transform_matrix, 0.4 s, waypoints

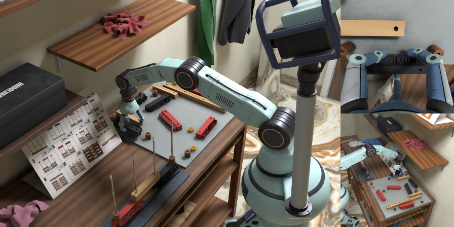R 591 -289 55, 1 1 -100, -53 85 0, 53, tips 0 -34 146, 29 16 146, -33 18 146. Base. Camera 220 1182 1289, 10 -78 -61, -99 -12 -1
matrix: -0.849 -0.529 0.007 0.591 -0.529 0.849 0.005 -0.289 -0.008 0.001 -1.000 0.055; gripper: 0.053; thumb: 0.000 -0.034 0.146; index: 0.029 0.016 0.146; middle: -0.033 0.018 0.146
base: 0.000 0.000 0.000

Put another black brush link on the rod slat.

matrix: -0.955 -0.298 0.003 0.560 -0.298 0.955 0.008 -0.209 -0.006 0.007 -1.000 0.104; gripper: 0.038; thumb: 0.000 -0.029 0.145; index: 0.022 0.013 0.144; middle: -0.022 0.012 0.144
